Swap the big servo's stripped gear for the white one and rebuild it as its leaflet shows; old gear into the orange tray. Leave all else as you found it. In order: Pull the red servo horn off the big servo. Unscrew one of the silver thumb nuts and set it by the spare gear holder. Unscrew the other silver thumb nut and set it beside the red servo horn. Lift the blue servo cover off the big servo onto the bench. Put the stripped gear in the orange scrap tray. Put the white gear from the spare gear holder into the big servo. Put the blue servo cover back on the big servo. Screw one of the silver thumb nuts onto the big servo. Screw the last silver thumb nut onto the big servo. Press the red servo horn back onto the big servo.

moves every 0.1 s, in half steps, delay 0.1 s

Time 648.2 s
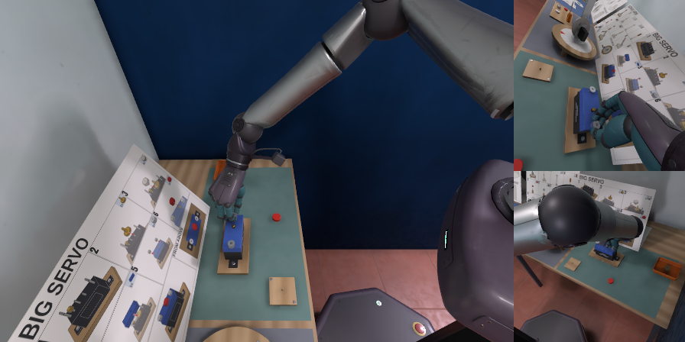C543 R480631347500600500439500421009t515533625i524557625m506557625r490540559l479540554e558517371

R501498498499652502500
R501498498500652500500i498491497r500501499l500501498e456460461
R503498499500652500500t509522493r500501499
R503498497501652498500t514521493i498491497
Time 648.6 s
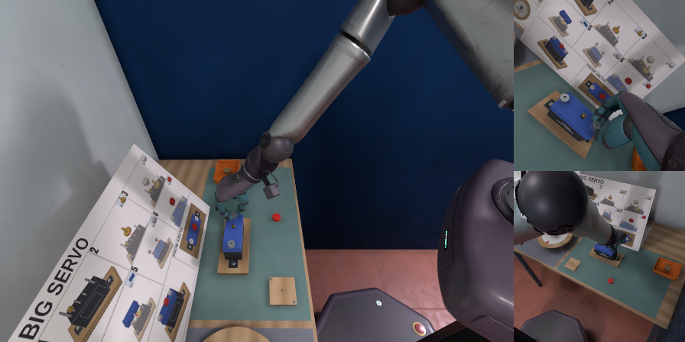C543 R480631347499600499400499498006t507534624i524556625m506555625r490541557l478541552e558508367

R503498497503652499500e408510441
R502498496503652499500i498490496r499501499
R500498496501652498500
R498498495501652498500t513522493m499495497e424556454
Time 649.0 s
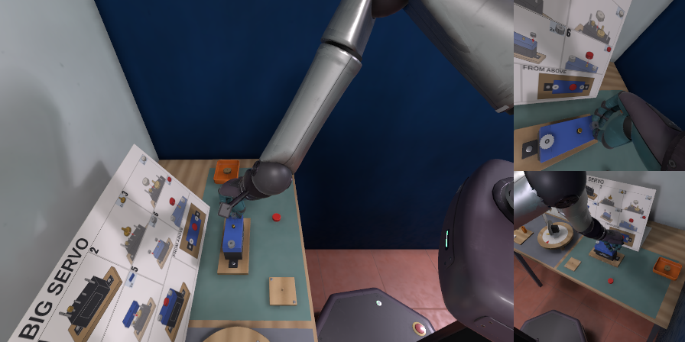C543 R481630348499600500436499577006t510534624i524557625m506553624r490542556l478542551e545509359

R498498495501652498500
R497498497501652498500
R497498497501652498500
R496498498500652500500t514522492i497489496m500497498
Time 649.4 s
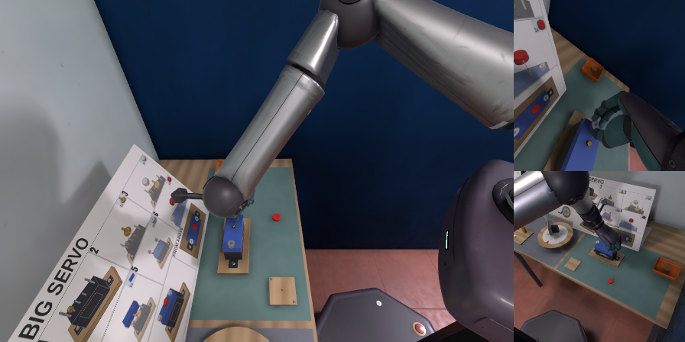C543 R481630347500600500519500598006t511534624i524557625m505553624r489543556l478542551e533518352

R496500500500652500500
R497500503500652500500i497487495m500496498
R498500504500654500500
R499500506500654500500
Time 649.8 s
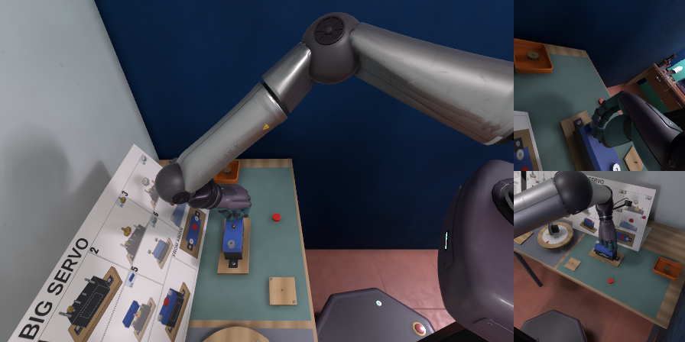C543 R481630346500600500588500548006t513535624i524559626m505553624r489543556l478542551e528530349

R499500506500654500500
R501500507500652500500
R503500508500648500500
R504500506499624502500m500498499
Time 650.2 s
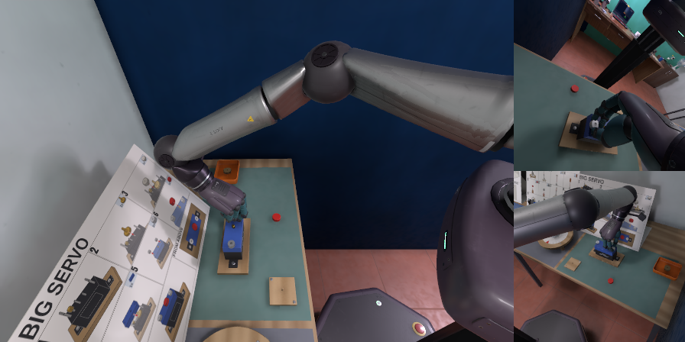C543 R480630346501600500592499462006t514535624i525559626m505552623r489543556l478542551e531540354

R506500507499592502500
R507498505499554502500t513521492i496485494
hold
hold
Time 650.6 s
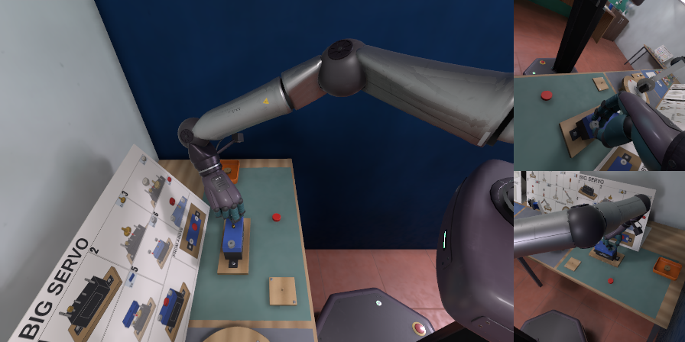C543 R480630346500600500555499416006t512535624i525558626m505553624r489543556l478542551e541541363

hold
hold
Rt507511497i499492497m500498499
R506498502502500501500t500501500i501500500m500499500
Rt500498500i500502500m500502500
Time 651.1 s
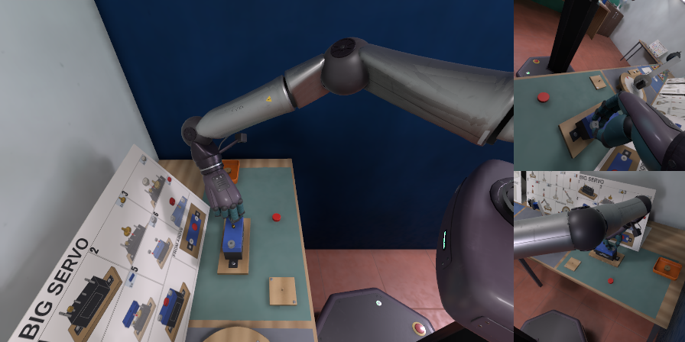C543 R480630346500600499552499414007t512534624i524558626m505553624r489543556l478542551e542541363

R505498504t501496500i500505500m500505500
R505486504502498501500t503491500i499510500m500513501r500499502l500499501
R507474505502490501500t504487499i500512500m501519501r501497503l501497503
R522466509501462503500t503491500i500508500m501517501r500498506l501498505
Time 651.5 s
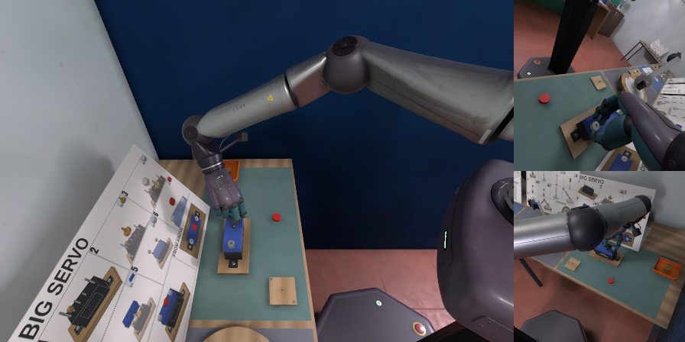C543 R481629347500600500552500415022t513527625i524566626m505562624r490542557l478541551e542540364

R543466516501432503500t502497500m501507501r500499504
R573474527500398500500
R596484535500378500500m500497500r500500502l500501503
R607500540501366498500
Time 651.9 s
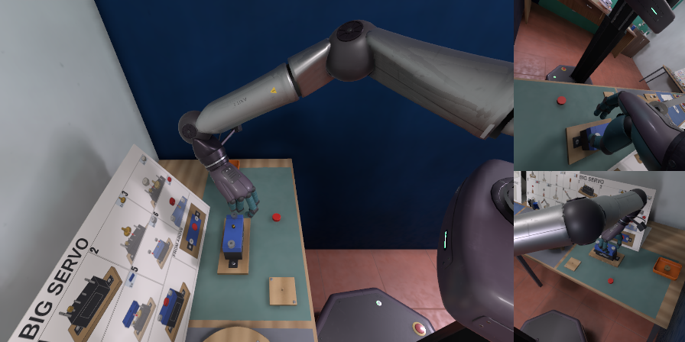C543 R488624350499600500582501443036t515521625i524571626m506573626r490540562l479539556e542534364

R607514540501362498500r500500502
R592536533501360498500r500500502l500500501
R573556527501360498500r500500502
R551576518501364498500r500500502l500499501
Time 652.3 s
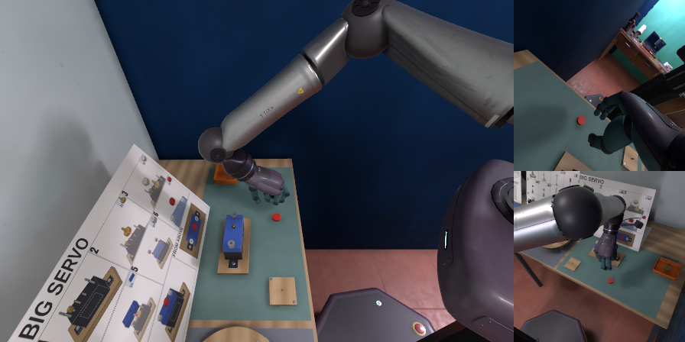C543 R505628356499600500598501519035t515522625i524571626m506571625r490540564l478540558e547525366

R535586511501372498500e493508497
R518580503500394500500e492520499
R509566499500420500500l501500501e492520499
R503540497499452502500e491514496
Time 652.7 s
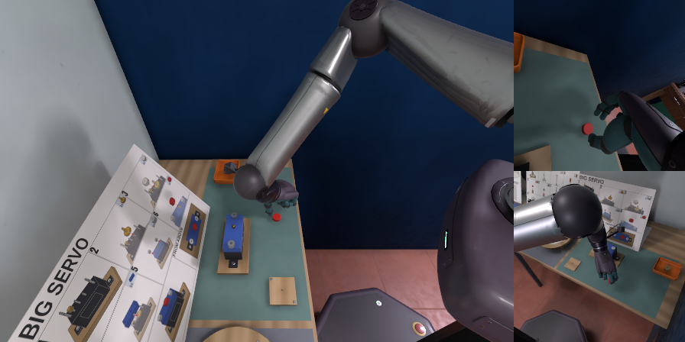C543 R511641359500600500562500578035t515522625i524571626m506571625r490540566l478539559e547525366

R502520496
hold
hold
hold
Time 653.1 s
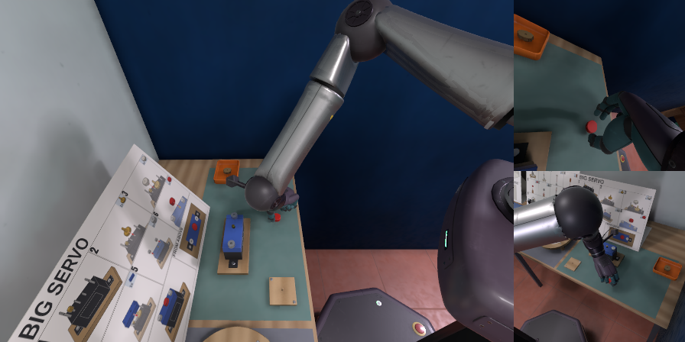C543 R511645358499600499550501587035t515522625i524571626m506571625r490540566l479539560e546526366

R503510499
R504520500
R504528500
R502526501
R502516501
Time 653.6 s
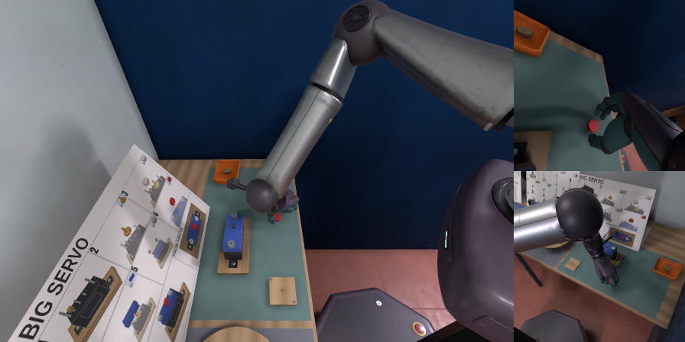C543 R511648358500600499550501587035t515522625i524571626m506571625r490540566l479539560e545528365

hold
R503504499500500500500
hold
Ri500501500
hold
Rt500505500i500495500m500495500
hold
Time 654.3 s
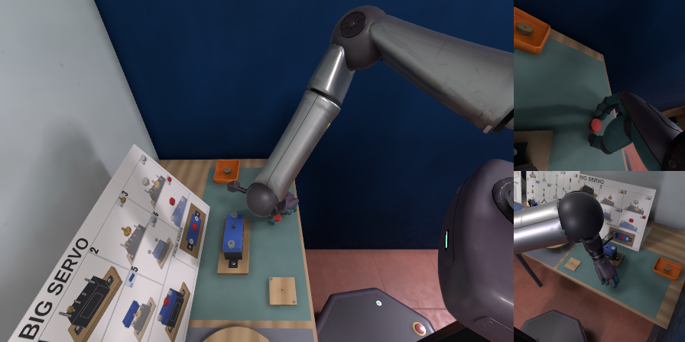C543 R511650358500600500550500587034t515522624i524571625m506571625r490540566l479539560e545530365

Rt500506500m500495500
Rt500505500i500493500m500495500
Rt500505500m500495500
Rt500506499i500493499m500495500
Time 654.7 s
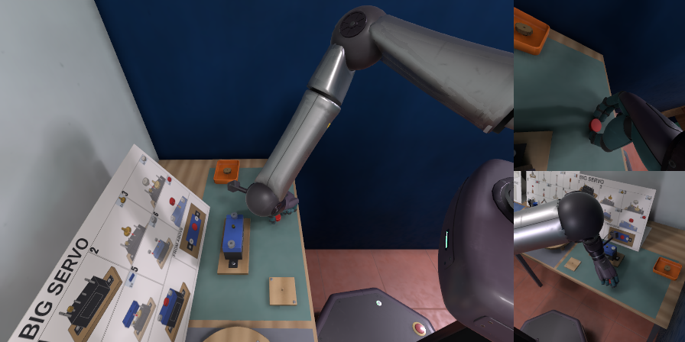C543 R511649359500600500550500586026t515526625i524569626m506565625r490540566l479539560e545530365

Rt500500499i500491499m501500500
Rm500500499
Rt500503499i499498499m500498499
Rt501511498i499497498m499495498r500500499l500500498
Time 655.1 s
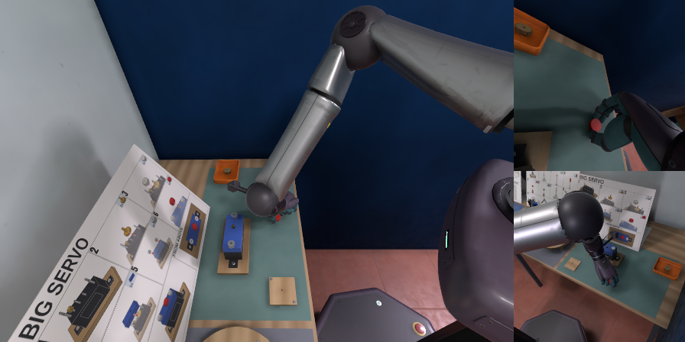C543 R511649359500600500550500586022t515527624i525563626m507564625r490540566l479539560e545530365

Rt501516497i498494498m500493498r500500497
Rt501516496i498492498m500493498l501500497
R503496499498498499500r500500497
R503484499498494499500t501513496m500492497r500500497l501501497
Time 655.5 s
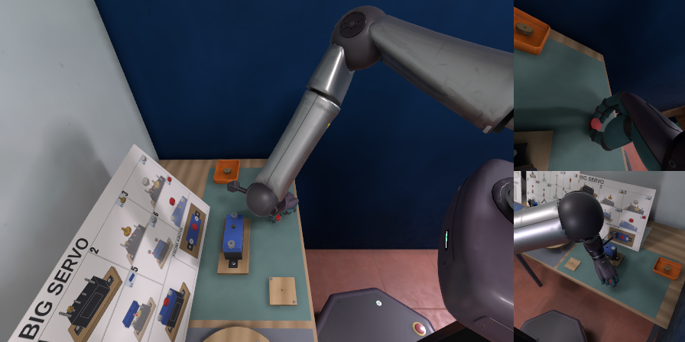C543 R511649359500600500550500587018t515530624i524564626m506563625r490540564l479539558e545530365

R503462499500476500500
R501434498499452502500r500500497l500500498
R495408496499420502500t501514496r500501497l500500498
R485392489500390500500e551374493
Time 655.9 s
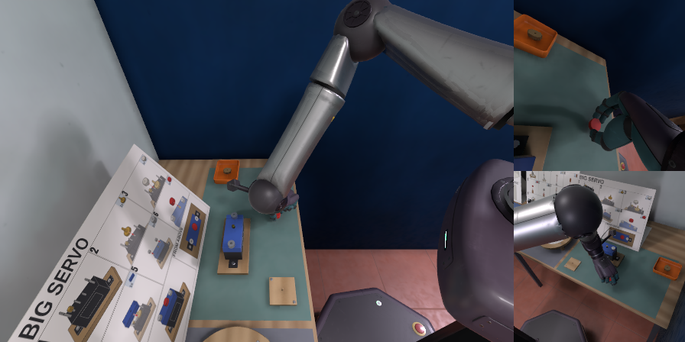C543 R511645358500600500539501592018t515530624i524564626m507562625r490540561l479540555e546524365

R466392477500370500500r500501497l500501498e555374484
R447408462500358500500e555390482
R424432448500358500500e542420483
R406460436500362500500r500501499l500501499
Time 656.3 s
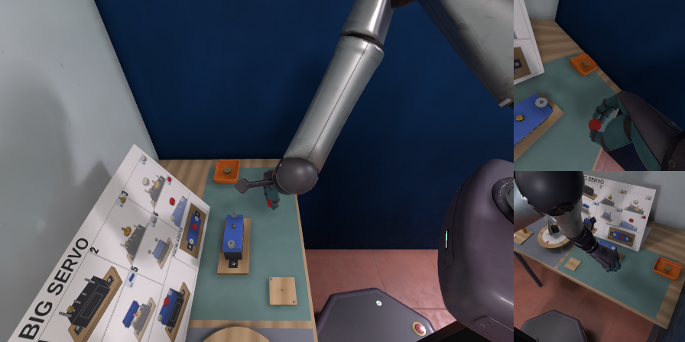C543 R506627355500600499471501596018t515530624i524564626m507562625r490541557l478541552e554503363

R395484431499366502500
R393502430499370502500
R410516442499384502500r499501499
R438526458499406502500
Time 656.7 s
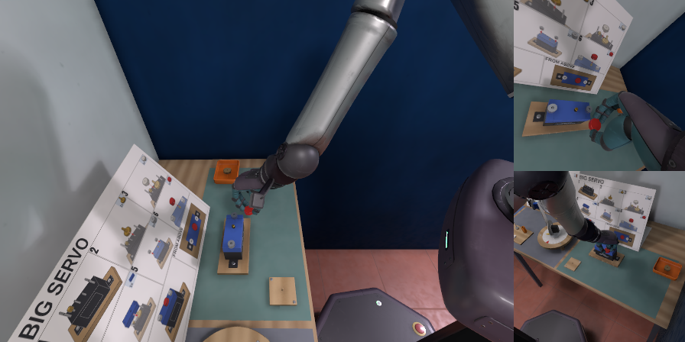C543 R489623344501600500411501546018t515530624i524564626m507562625r490542556l478542551e556497360

R466526479499436502500
R484518491
hold
R499502497499496502500
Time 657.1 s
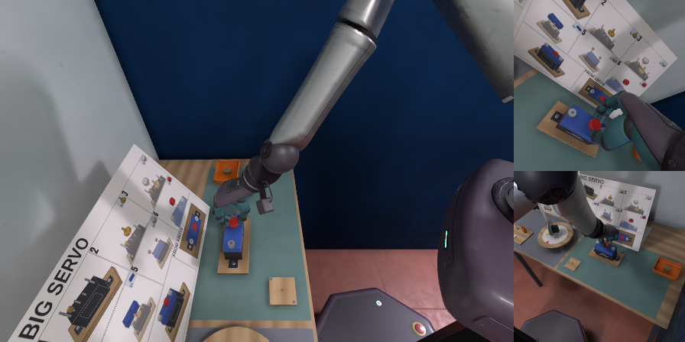C543 R481627339501600501400501503018t515530624i524564626m507562625r489542556l478542551e553502361

hold
R502500501499500502500
hold
R502498501
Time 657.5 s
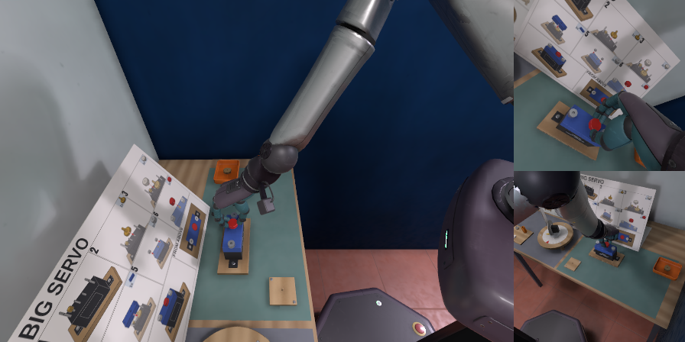C543 R480627339501600500400501502018t515530624i524564626m507562625r489542556l478542551e554503362

hold
R502502501
R502506501
R501508503
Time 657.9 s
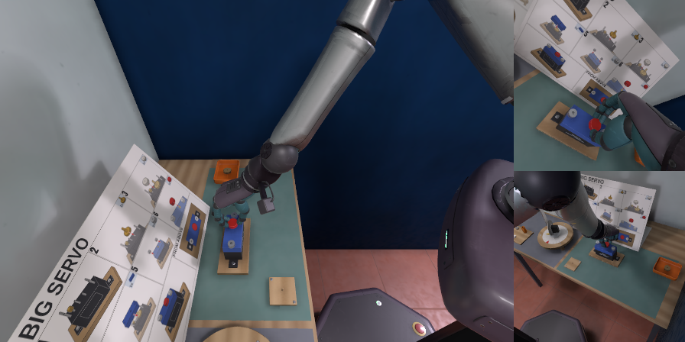C543 R480627339500600500400500502018t515530624i524564626m507562625r489542556l478542551e554503363

R502510501
R502510501
R503510499
hold
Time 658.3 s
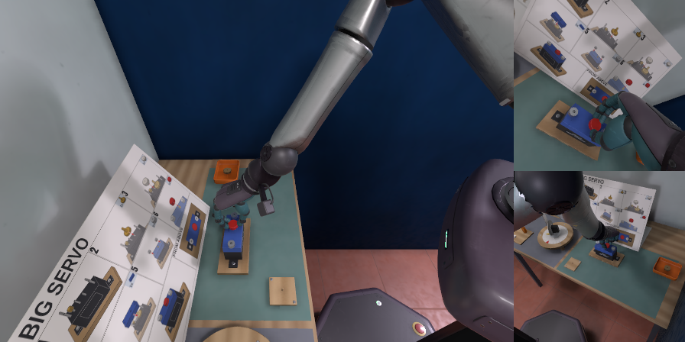C543 R480629339500600500400500502018t515530624i524564626m507562625r489542556l478542551e554505364

hold
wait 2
Rt500507498i500496499m500496498
Rt500501500i500499500m500499500
Rt500498500i500502500m500502500
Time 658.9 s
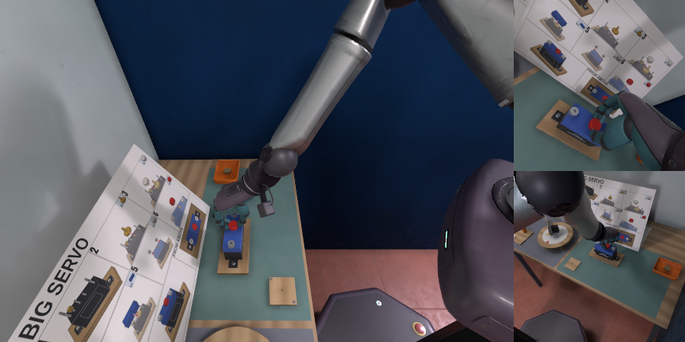C543 R480630339500600500400500502018t515529624i524564626m507562625r489542556l478542551e554506364

Rt500496500i499505500m500504500
Rt500493500i499508500m500509500r500499502l500499501
Rm500509500r501497503l500500503
Rt500497500i500503500m500505500r500498506l500499504
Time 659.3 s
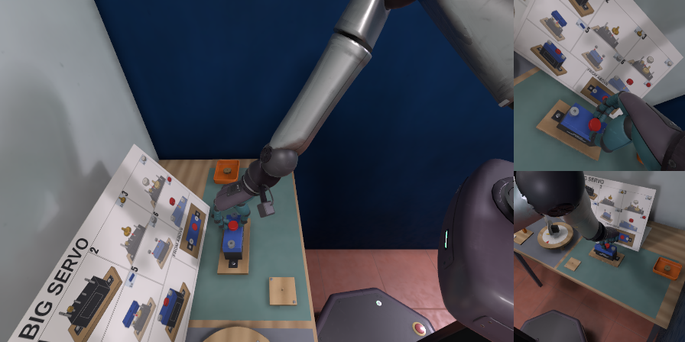C543 R480630339500600500400500502028t515525624i523569626m507567625r490542556l478542551e554506364

Rr500499504
Rr500500503l501498504
R502500501r500500502
R504492500r500500502l501499503
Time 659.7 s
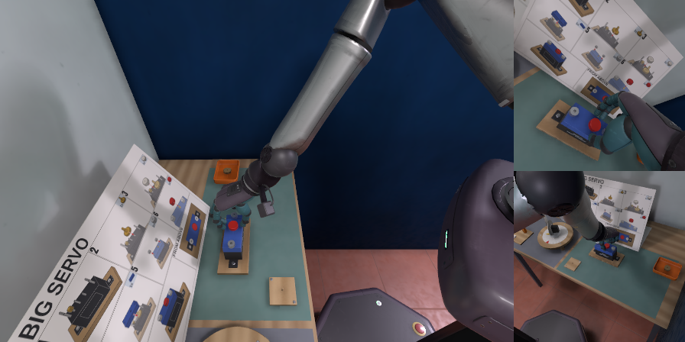C543 R480630339500600500400500502035t515522624i523572626m507572625r490540562l478540556e553506364

R509478499r500500502
R520470498r500500502l500500502
R536478498r500500502e531484509
R538496497e531500518
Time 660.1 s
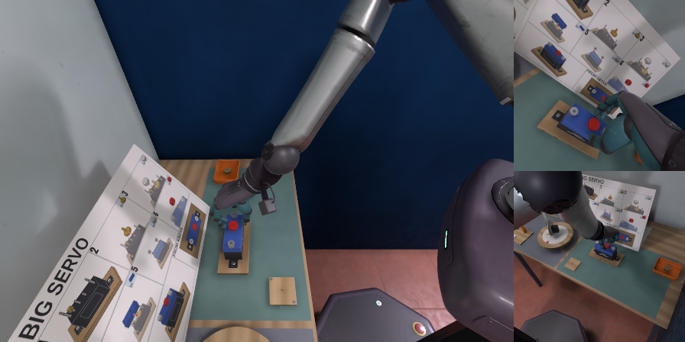C543 R481627339500600500400500502035t515522624i523572626m507572625r490540564l479539559e555503363

R529510499e520516519
R514518497e505520513
R506520501e500522511
R504520500e497520507
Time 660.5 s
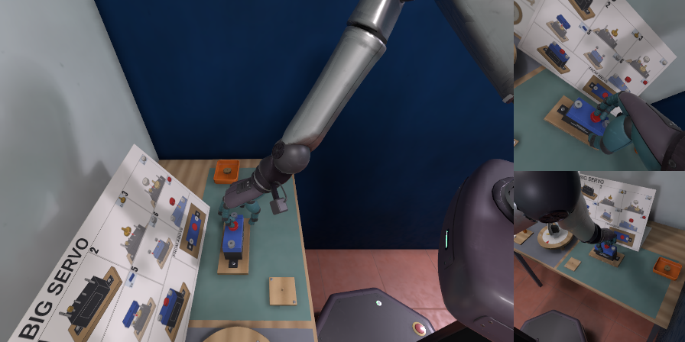C543 R486627339500600500400500502034t515522624i523571626m507571625r490540566l478539560e559504366

Re496516505
Ri501500500
Ri501501500
Rm499502501
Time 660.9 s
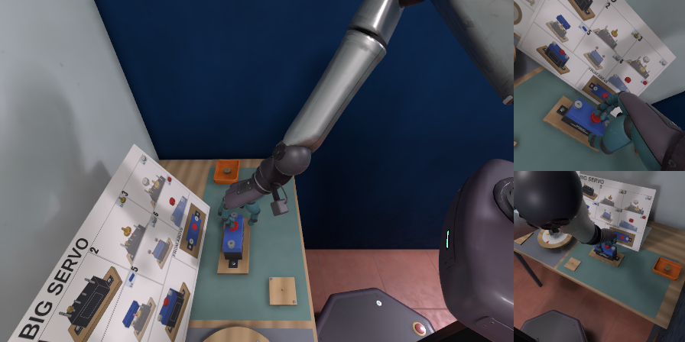C543 R486628339498600500400498502034t515522624i523571625m507570624r490540566l478539560e560506367

hold
R507514499m499502502
R505500498i501502501
R503488499i501502502m500503502
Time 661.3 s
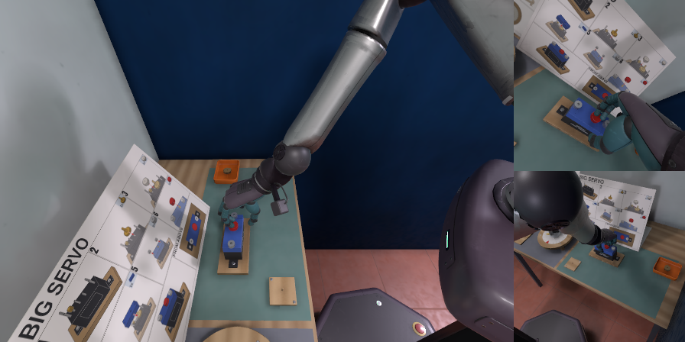C543 R486628339498600500400498502034t515522624i524571624m506570624r490540566l478539560e560506368

R487486499
R472488499
R468498499i499499499m500499499
R474510500
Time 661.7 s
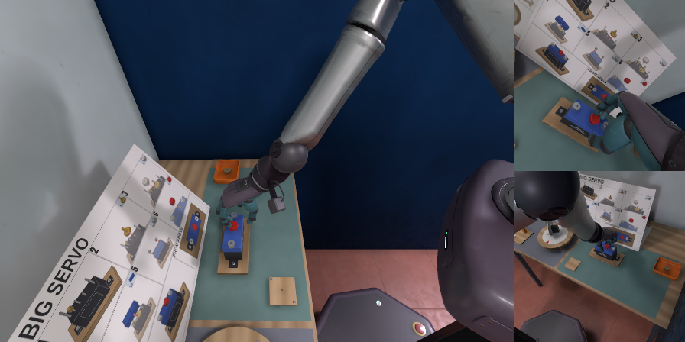C543 R484627339500600500400500502036t515522624i525573626m506573626r490540566l478539560e557503365

R485518500i499499499
R496522500
R500516500
hold
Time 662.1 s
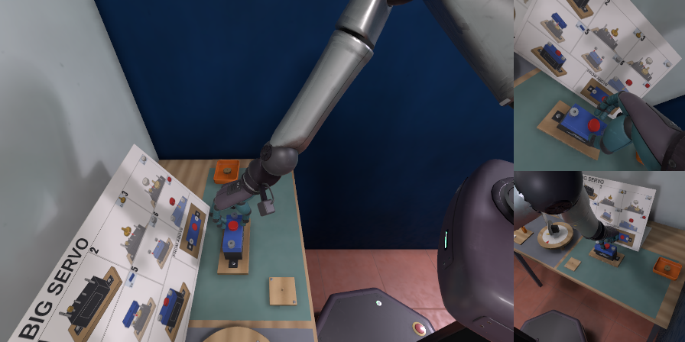C543 R480629339500600500400500502035t515522624i523572625m506572625r490540566l478539560e554505364

hold
hold
Rt500505500i500496500m500495500
hold
Rt500505500i500496500m500495500
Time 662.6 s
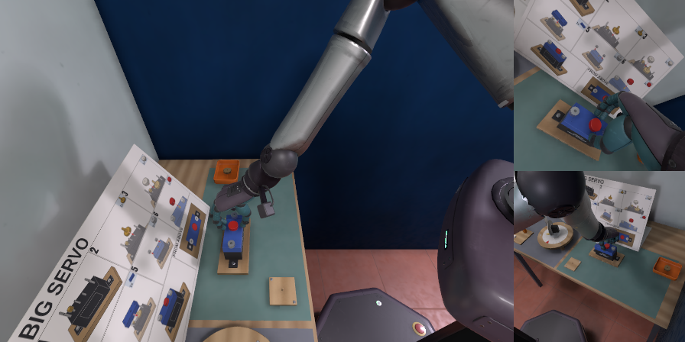C543 R480630339500600500400500502033t515523624i523571625m506571625r490540566l478539560e554506364

Rt500504500i500496500m500495500
Rt500504500i500496500m500495500
Rt500504500i500496500m500495500
Rt500501500i501500500m500499500
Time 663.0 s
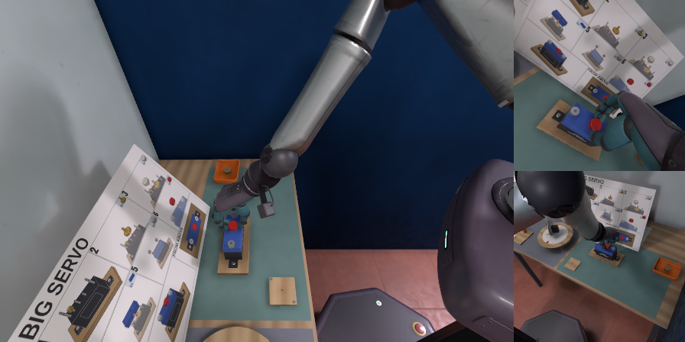C543 R480630339500600500400500502022t515528625i523566625m506564625r490540566l478539560e554506364

Rt500505499i500498500m500498499l501500499
Rt501509497i499497499m500497498r500500497l501500497
hold
Rt501510498i499495499m500495499r500500497
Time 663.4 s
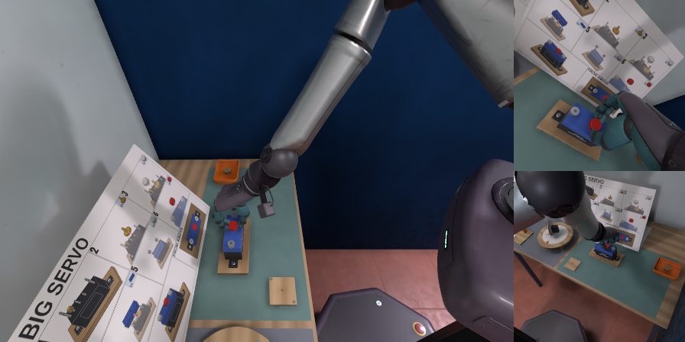C543 R480630339500600500400500502020t515530624i524565626m506563625r490540564l479539558e554506364

R501496498t500509498m500495499r500500497l501500497
R500494500
Rr500500497
R502496501r500501497l500500498
